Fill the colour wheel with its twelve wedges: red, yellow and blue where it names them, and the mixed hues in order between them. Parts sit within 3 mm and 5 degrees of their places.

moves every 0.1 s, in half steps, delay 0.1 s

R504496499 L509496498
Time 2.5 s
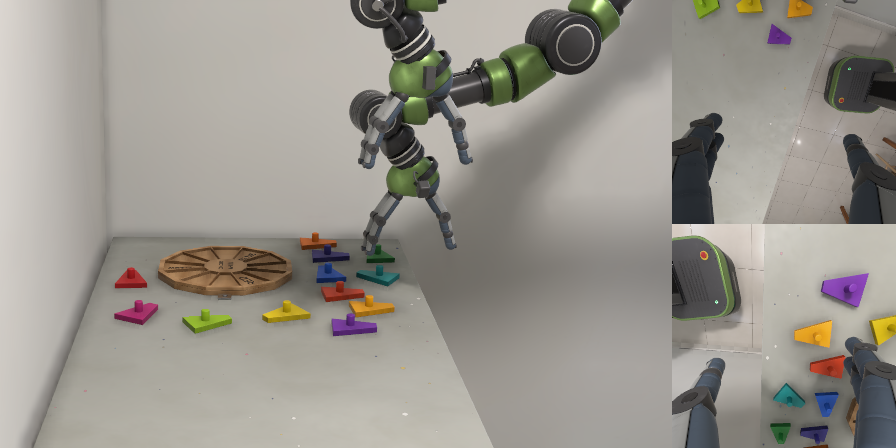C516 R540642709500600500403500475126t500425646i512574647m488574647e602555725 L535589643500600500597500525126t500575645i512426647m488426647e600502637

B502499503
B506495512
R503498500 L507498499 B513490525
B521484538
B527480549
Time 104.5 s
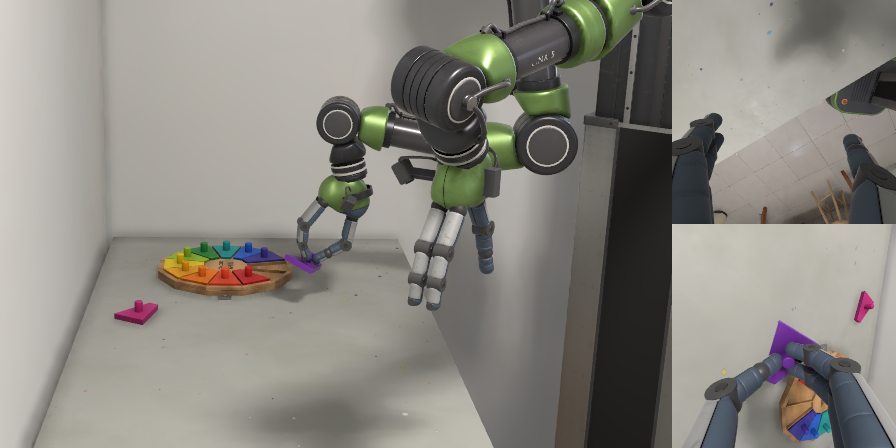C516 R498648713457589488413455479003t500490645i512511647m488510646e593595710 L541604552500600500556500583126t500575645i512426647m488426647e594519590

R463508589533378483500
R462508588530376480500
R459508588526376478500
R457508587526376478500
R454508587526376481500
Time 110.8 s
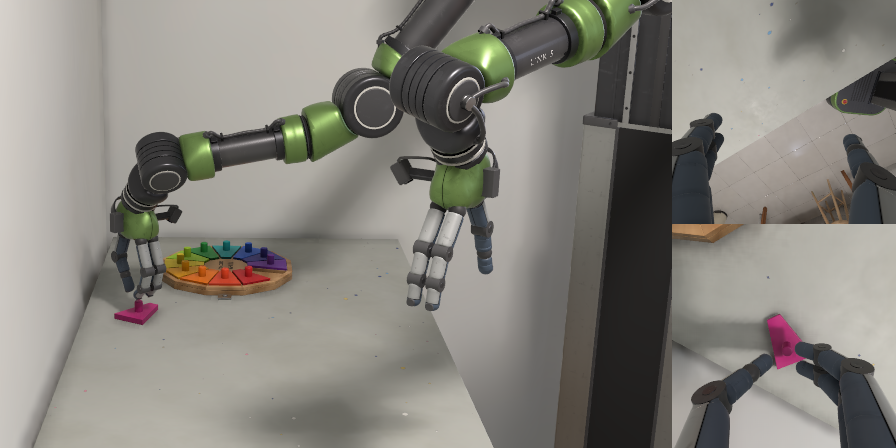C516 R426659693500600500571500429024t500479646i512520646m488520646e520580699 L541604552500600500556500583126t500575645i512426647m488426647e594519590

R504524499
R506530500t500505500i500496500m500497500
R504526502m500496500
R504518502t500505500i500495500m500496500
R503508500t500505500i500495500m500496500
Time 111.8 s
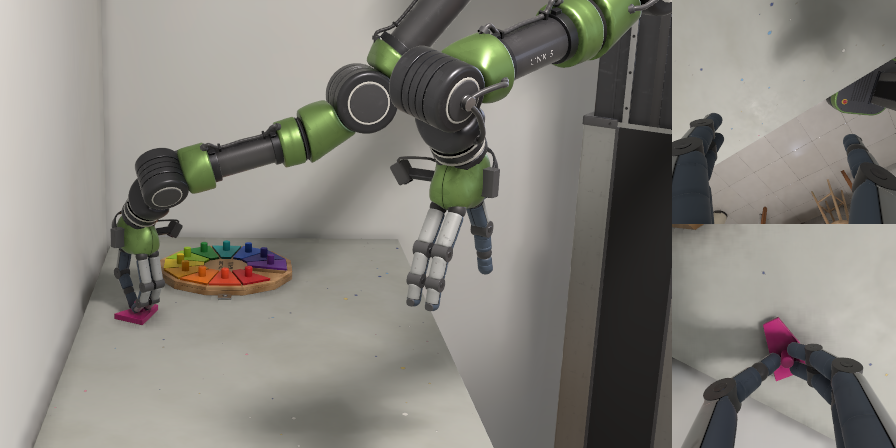C516 R426666693500600500571500429006t500489646i512512647m488513646e517578699 L541604552500600500556500583126t500575645i512426647m488426647e594518590

Rt500503498i500498499m500498499
Rt500506497i500495498m500496498
R506496500t500506498i500496499m500498499
Rt500504499i500497499
hold
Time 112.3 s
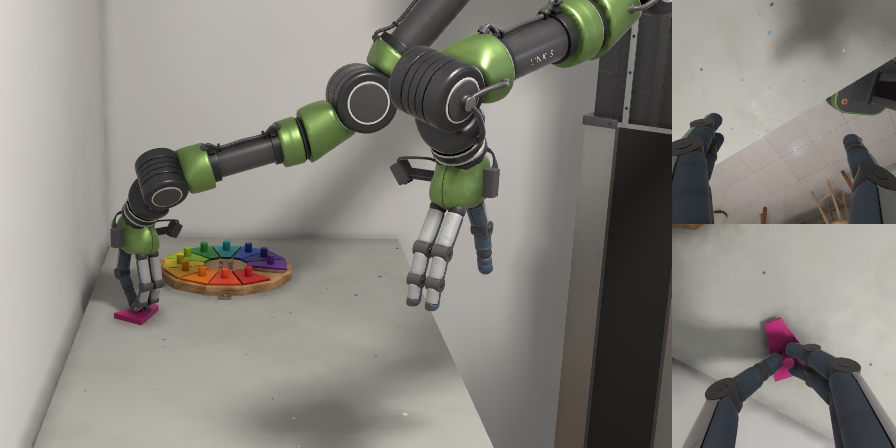C516 R426666693500600500571500429003t500490645i512511647m488511646e517578699 L541604552500600500556500583126t500575645i512426647m488426647e594519590

hold
Rm500498499
hold
hold
R501486502
R503474500
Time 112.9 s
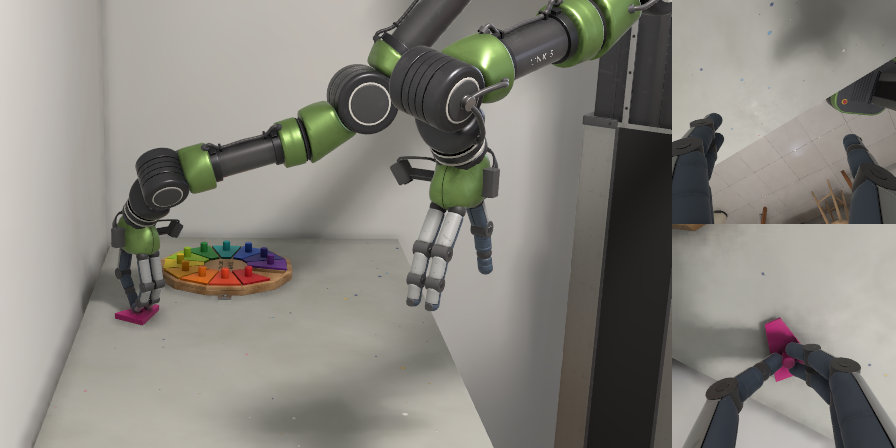C516 R426666693500600500571500429004t500490645i512511647m488512646e518578699 L541604552500600500556500583126t500575645i512426647m488426647e594518590

R505458503500504500500
R510446505500510500500
R515440511500526500500
R520442517498544501500
R528454526496564501500
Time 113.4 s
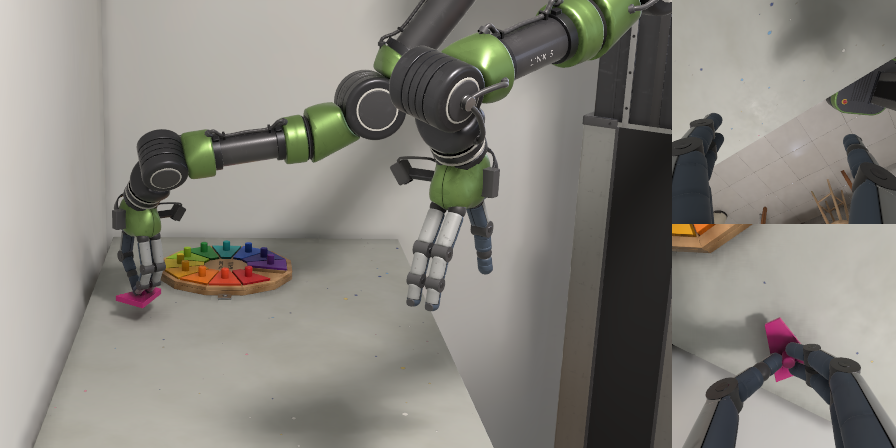C516 R427657694500600500565500424004t500490645i512511647m488512646e521580699 L541604552500600500556500583126t500575645i512426647m488426647e594518590

R534468534494578502500t500504498
R541482539490590503500t500505498i500496498m500497499
R544488542488598508500t500506498i500495498m500496499
R545490543488604510500
R546490542488608513500
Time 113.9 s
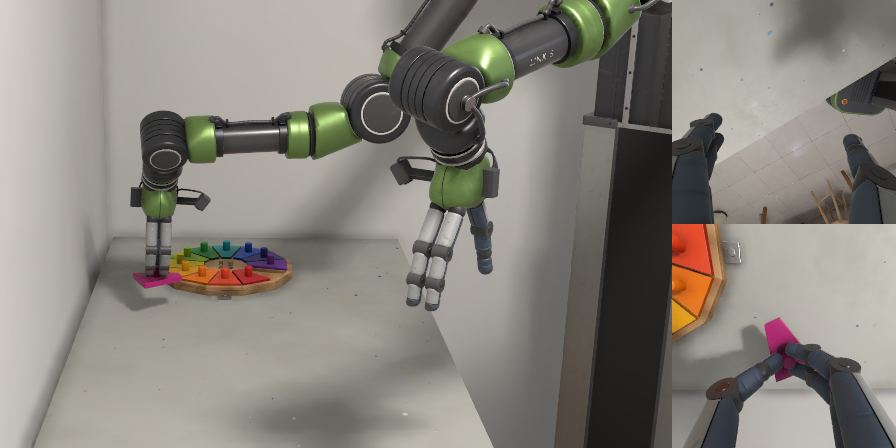C516 R434652700495600495513496401003t500491645i512511647m488512647e523582702 L541604552500600500556500583126t500575645i512426647m488426647e594519590

R546490542485608516500
R544490542484610519500
R542490540483608523500
R541490541481610524500
R541490541480608525500
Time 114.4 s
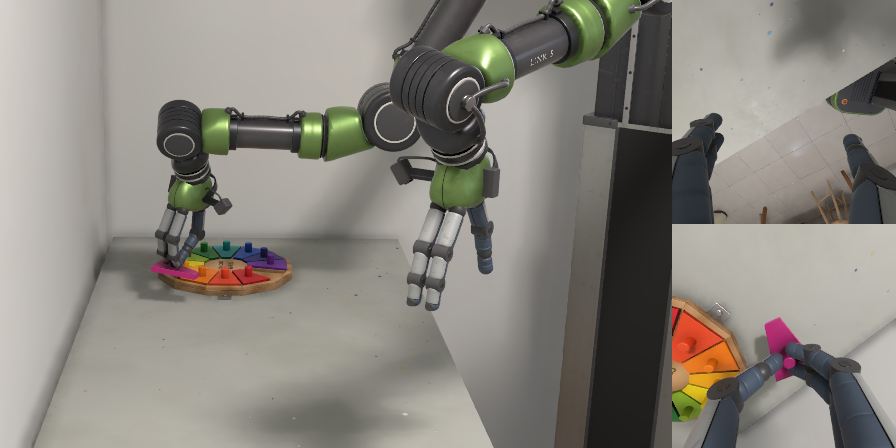C516 R442650708477597494443482420003t500491645i512511647m488512647e530586706 L541604552500600500556500583126t500575645i512426647m488426647e594519590

R540490540477610528500
R540490540475610527500
R538490538474612525500
R540492540472614519500
R540496540471616512500
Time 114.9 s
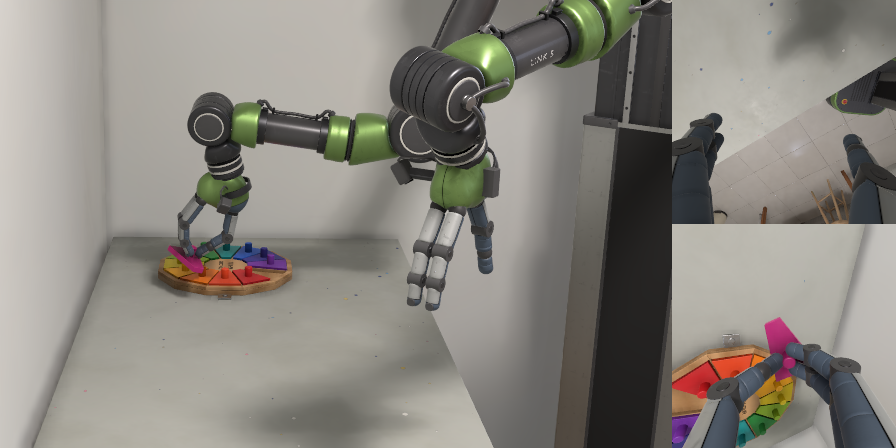C516 R449649716458591505410459484003t500491645i512511647m488512647e542592711 L541604552500600500556500583126t500575645i512426647m488426647e594519590

R541498539469616503500
R541500539469614495500
R544504539469612485500
R545506540470610478500
R544508542471608472500
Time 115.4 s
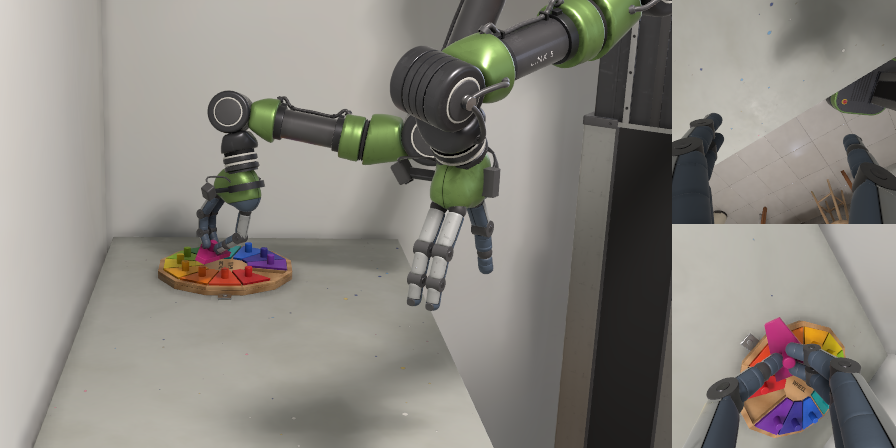C516 R457649724468593517429465561003t500491645i512511647m488512647e548594714 L541604552500600500556500583126t500575645i512426647m488426647e594519590

R544508542472606471500
R544508542474604472500
R544508542478604474500
R542506543480602477500
R542506543482602479500
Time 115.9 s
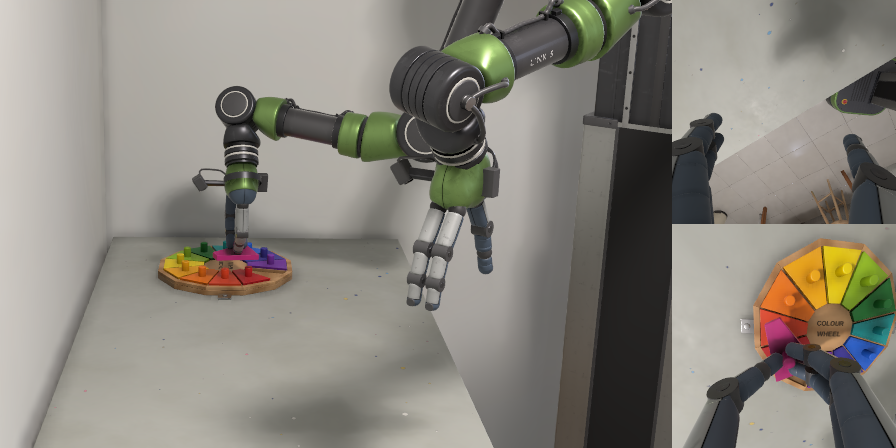C516 R466651732497599511486488598003t500491645i512511647m488512647e548593719 L541604552500600500556500583126t500575645i512426647m488426647e594519590

R542504543484600485500
R539504543487598488500
R535506538492590494500
R532510534495578497500
R527518525499560498500
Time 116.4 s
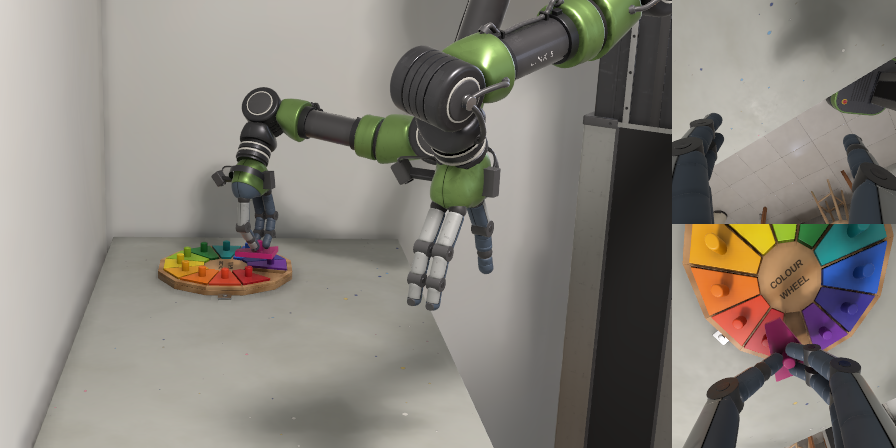C516 R473653740511599499545496589003t500491645i512511647m488512647e554595720 L541604552500600500556500583126t500575645i512426647m488426647e594519590

R519524516500542500500
R511524509
R507522505500510500500
hold
hold
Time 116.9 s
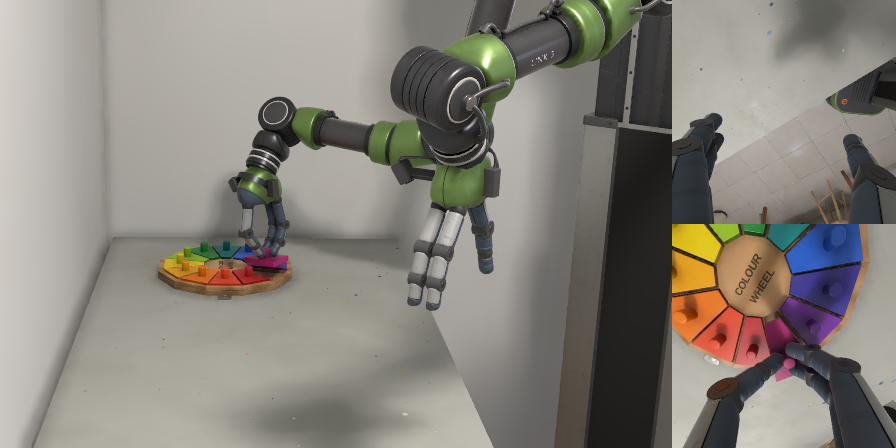C516 R476657743510599495569496572003t500491645i512511647m488512647e559596719 L541604552500600500556500583126t500575645i512426647m488426647e594519590

R501500502
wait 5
R500498500
hold
hold
hold
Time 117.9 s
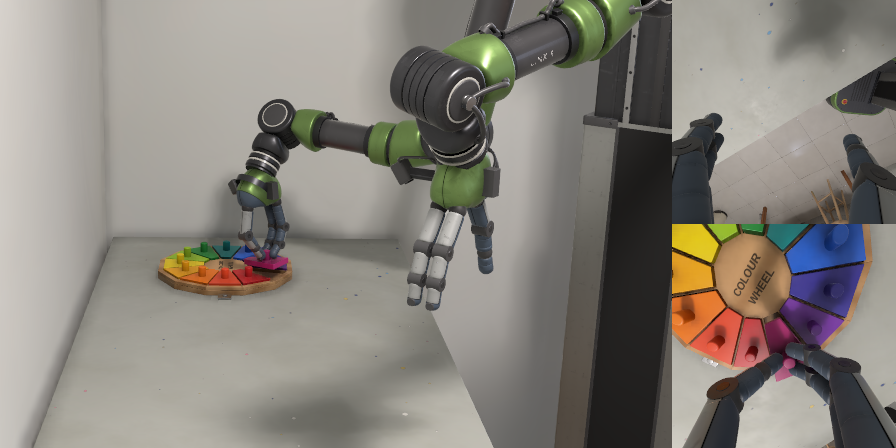C516 R476658743511599495569496572003t500491645i512511647m488512647e559596719 L541604552500600500556500583126t500575645i512426647m488426647e594519590

R503506497502500496500
R502514496505500493500
R502520496
R502520499
R500516503
R500510503501500504500
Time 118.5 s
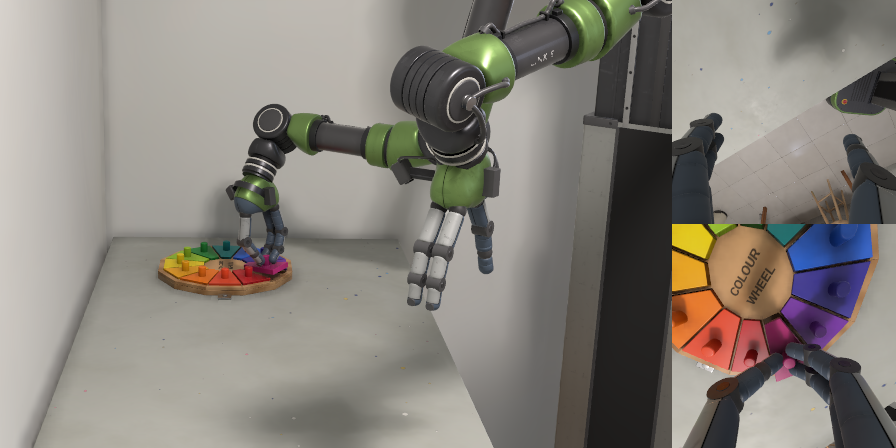C516 R476661742514599497569493572003t500491645i512511647m488512647e558596719 L541604552500600500556500583126t500575645i512426647m488426647e594519590

R501508502503500510500
R504506499507500515500t500505498
R507506499507500515500t500501499i500499499m500499499
R507504499506500513500t500493500i500505500m500504500
Rt500488500i500509500m500508500
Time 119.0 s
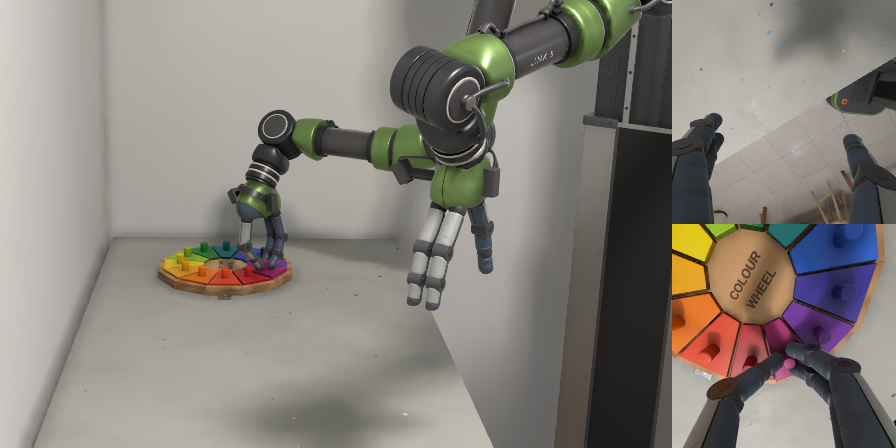C516 R475663743508600500570495572003t500491645i512511647m488512647e561596718 L541604552500600500556500583126t500575645i512426647m488426647e594519590

R503500500502500506500t500488500i500509500m500508500
Rt500493500
hold
Rt500497501m500501500
Rt500497501
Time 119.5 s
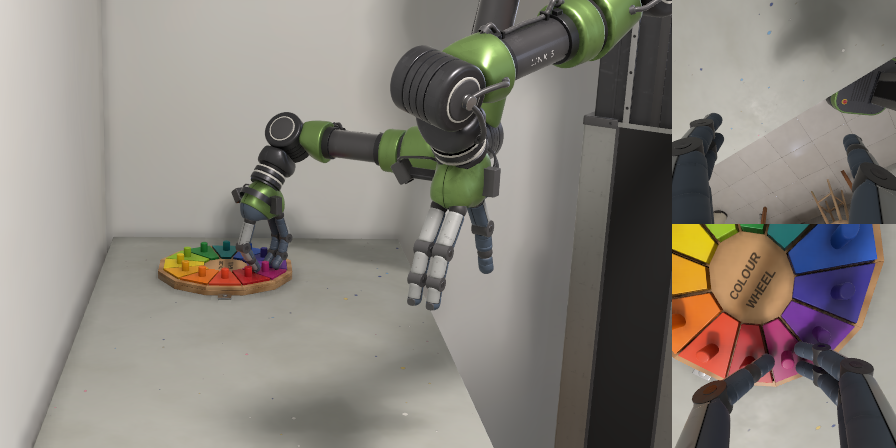C516 R476663743503600502570496572022t500481645i512520646m488520647e563597717 L541604552500600500556500583126t500575645i512426647m488426647e594519590

R502494499t500496501
R502486499
R504470499t500496501
R509454498
R525438495t500491500i500508500m500508500
R542428490t500484500i500517500m500517500
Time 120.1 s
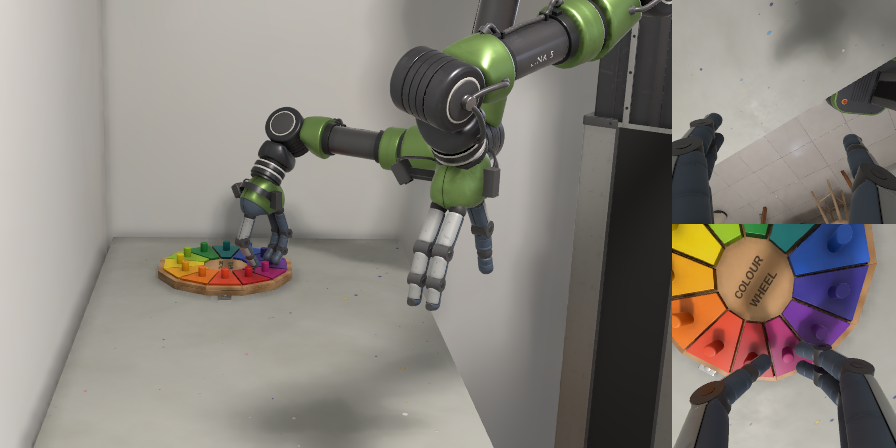C516 R476660742503600502570496572026t500477646i512520646m488520647e564597716 L541604552500600500556500583126t500575645i512426647m488426647e594519590

R565428484t500480500i500522500m500522500
R587434475
R605444468
R616450466
R619452466i500501500m500501500
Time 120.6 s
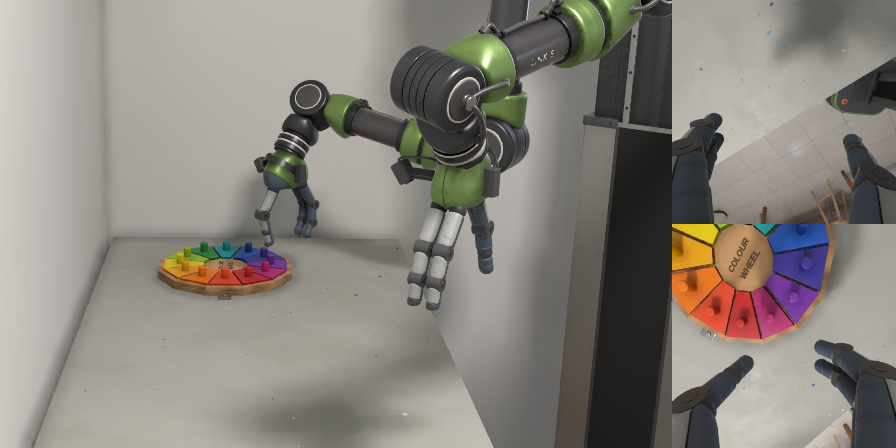C516 R488647739503600502570497572068t500457646i512542647m488542647e575597710 L541604552500600500556500583126t500575645i512426647m488426647e594519590

R619454466
R612456467
R601462471
R583470476
R559478483
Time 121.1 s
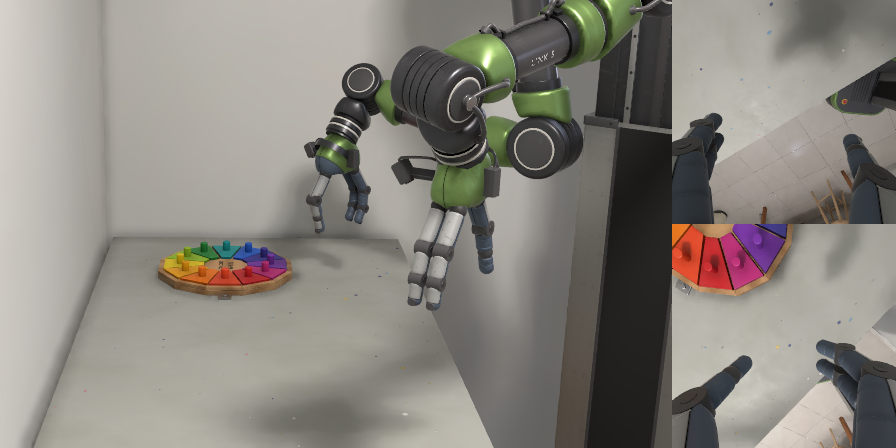C516 R511638732503600502570497572070t500456646i512543646m488543647e594594699 L541604552500600500556500583126t500575645i512426647m488426647e594519590

R536486490
hold
hold
R506500500
hold
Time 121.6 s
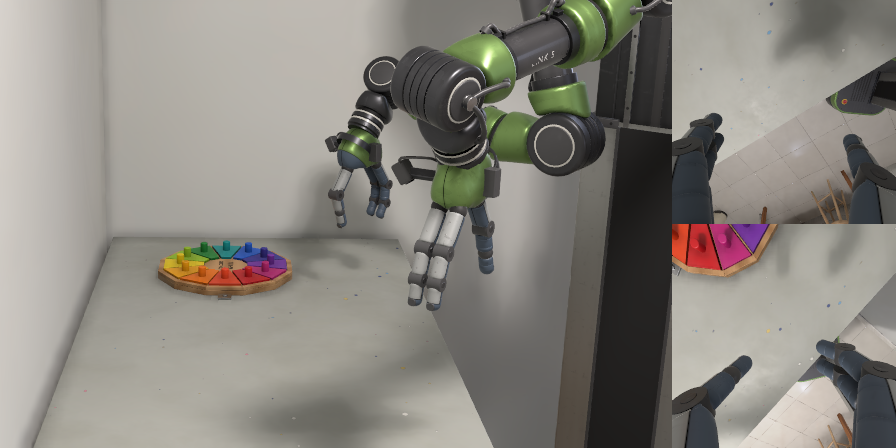C516 R518635729503600502570496572070t500456646i512543646m488543647e600592694 L541604552500600500556500583126t500575645i512426647m488426647e594519590

hold
hold
hold
R501498502
hold
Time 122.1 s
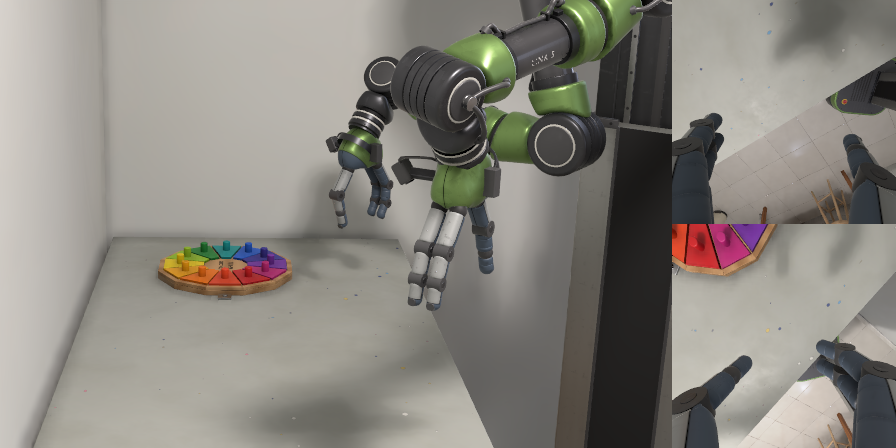C516 R519635729503600502570496572070t500456646i512543646m488543647e600592693 L541604552500600500556500583126t500575645i512426647m488426647e594519590

hold
hold
hold
hold
hold
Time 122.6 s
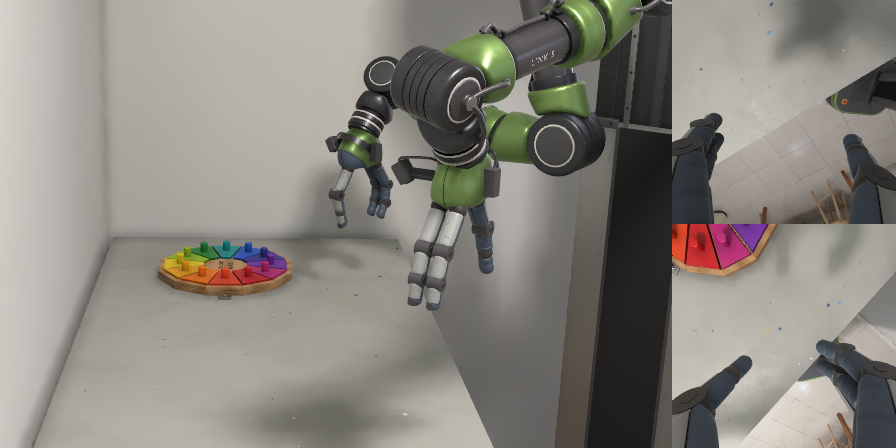C516 R519635729504600502570496572070t500456646i512543646m488543647e600592694 L541604552500600500556500583126t500575645i512426647m488426647e594519590

done
